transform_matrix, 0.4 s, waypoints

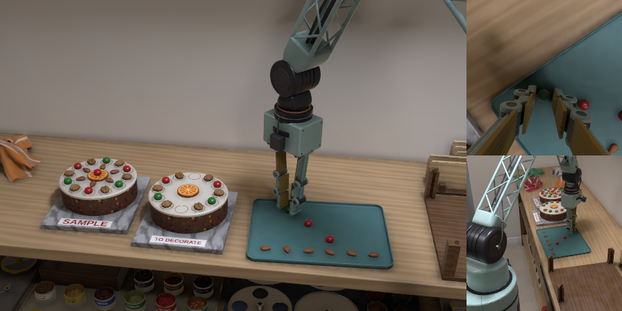R 530 543 34, 0 0 -100, -64 -77 0, 31. Camera -780 504 883, 87 12 -48, 13 -99 0
matrix: 0.767 -0.641 -0.001 0.530 -0.641 -0.767 -0.001 0.543 -0.001 0.001 -1.000 0.034; gripper: 0.031

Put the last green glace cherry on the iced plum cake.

matrix: 0.767 -0.641 0.001 0.530 -0.641 -0.767 0.002 0.543 -0.001 -0.002 -1.000 0.029
